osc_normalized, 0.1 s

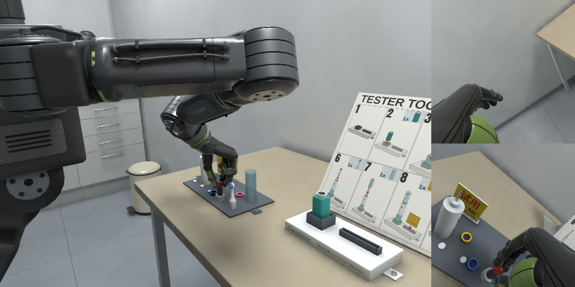R 413 -81 57, 0 0 -100, 100 -2 0, 7, tips 15 35 125, 24 58 126, 7 57 125, -10 41 66, -21 39 59. L 355 470 251, 0 0 -100, -100 0 0, 96, tips 15 12 123, 21 -106 124, 4 -106 125, -13 -107 122, -28 -104 102. Base. Camera 17 -721 379, 50 82 -28, 84 -53 -5

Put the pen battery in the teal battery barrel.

[0.003, 0.001, 0.004, 0.000, 0.000, 0.000, 1.00, 0.001, 0.008, -0.005, -0.001, -0.007, -0.004, 0.000, -0.007, -0.004, 0.000, 0.000, 0.000, 0.000, 0.000, 0.000, 0.000, 0.000, 0.000, 0.000, 0.000, 0.000, -1.00, 0.000, 0.000, 0.000, 0.000, 0.000, 0.000, 0.000, 0.000, 0.000, 0.000, 0.000, 0.000, 0.000, 0.000, 0.000, 0.000, 0.000, 0.000]
